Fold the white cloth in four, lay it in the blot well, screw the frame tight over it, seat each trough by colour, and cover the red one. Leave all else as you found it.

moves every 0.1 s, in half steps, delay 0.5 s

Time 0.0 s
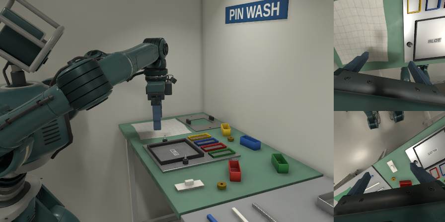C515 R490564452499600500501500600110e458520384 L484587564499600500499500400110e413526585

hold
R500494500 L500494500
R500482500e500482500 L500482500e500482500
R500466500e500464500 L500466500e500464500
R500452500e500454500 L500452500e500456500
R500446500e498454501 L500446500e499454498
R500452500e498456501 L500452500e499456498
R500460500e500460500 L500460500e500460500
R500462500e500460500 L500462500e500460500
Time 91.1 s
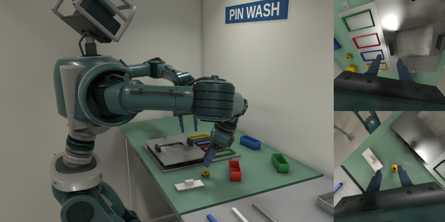C515 R528604464458590508518500598043e522533393 L525598527512598515402509516043e486537586

L601524544522536498500
L590520540517532499500
L569516531514526499500
L544512518510516500500
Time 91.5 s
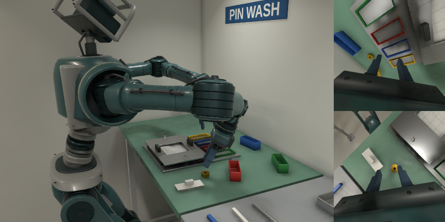C515 R528604464458591507518500598043e522533393 L544600536518596523408508540043e488535583

L518506506
L504502499
hold
hold
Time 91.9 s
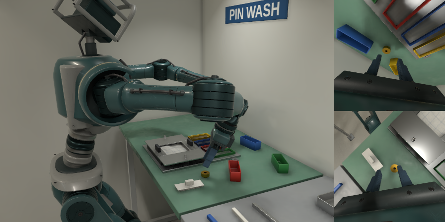C515 R528604464458591507518500598043e522532393 L566604546526591531422500563043e492539573

hold
R496520514e514496517 L499524498
R492540525 L497548497
R494552521 L497556497
R498552507 L499550498
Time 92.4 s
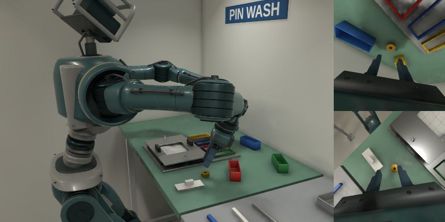C515 R528604464458591507518500598043e522532393 L568605547526591533424499565043e493540571

R500536500500500500500 L502532499500500497500
R500522500 L500518500
hold
R500502500 L500502500
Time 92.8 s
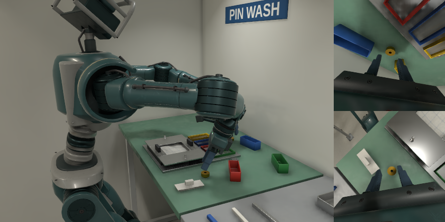C515 R526610467458591507517500599043e524532396 L568611546526591533424499565043e493541570

hold
hold
L500500500500500500460
L500500500500500500460
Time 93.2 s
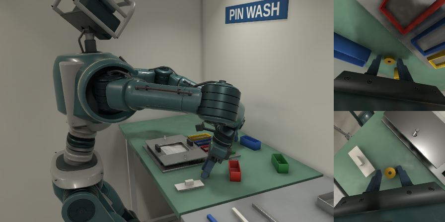C515 R526617467458590507517500598043e526536399 L568618546527590533424500565043e493546569

L500500500500500500460
hold
hold
hold
hold
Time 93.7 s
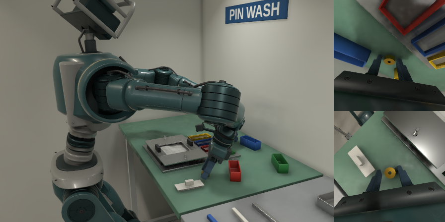C515 R526617467458590507517500598043e526536399 L568618546527590533424500565032e493546569

hold
R500500500500500500460
R500500500500500500460
R500500500500500500460
R500500500500500500465
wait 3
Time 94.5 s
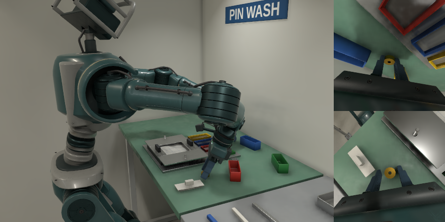C515 R526617467458591507517500598039e526536399 L568618546527590533424500565027e493546569

hold
R500476500 L499470498
R498450501 L496440498
R494436508500506500500 L479428499500496500500
R485438520499514498500 L453438497498490501500
R470458543499528498500e500476503 L422456497498482501500e483464545
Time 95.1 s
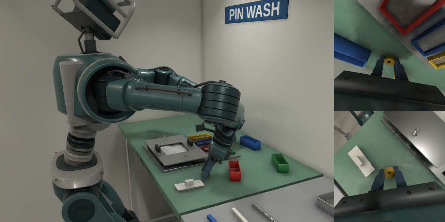C515 R526617467458591507517500598027e526536399 L568618546527590533424500565027e493546569

R457482561500542500500 L398474496497476503500e478474552
R452496571500548500500 L385486496498472504500e477482548
R452498571501548502500 L384490494500472503500
R459498557503540503500 L384494494500472503500
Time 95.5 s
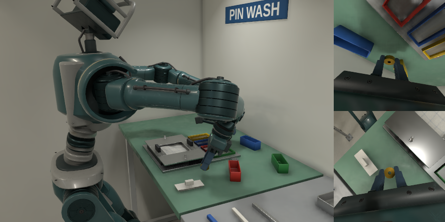C515 R526606469459591509521500598027e524532396 L565606546527590533422500563027e492539575

R470498543503530503500 L384498494500472503500
R485498523501516502500 L384506494501472502500
L383512493501472502500e487510519
L384514492501472502500e494494508
